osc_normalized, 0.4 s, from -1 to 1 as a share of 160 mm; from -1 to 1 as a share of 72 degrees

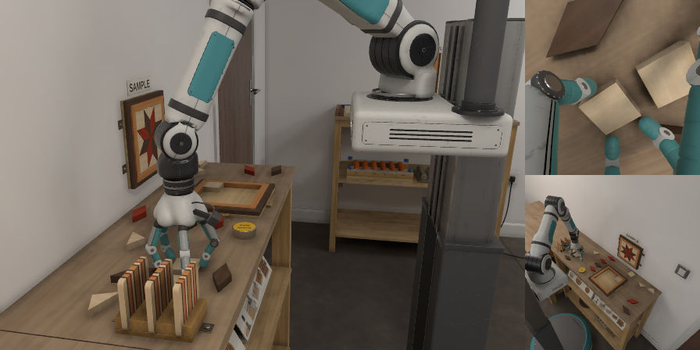R 490 290 24, 0 0 -100, 100 9 0, 64, tips 0 -40 147, 113 -37 129, 23 32 147, -24 32 146, -113 -37 129. Base. Camera 185 1080 465, 17 -94 -30, -98 -18 0

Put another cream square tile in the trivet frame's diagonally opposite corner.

[-0.001, 0.001, -0.024, 0.000, 0.000, 0.000, 0.20, 0.000, 0.000, 0.000, 0.000, 0.000, 0.000, 0.000, 0.000, 0.000, 0.000, 0.000, 0.000, -0.009, -0.001, -0.009, 0.000, 0.000, 0.000]
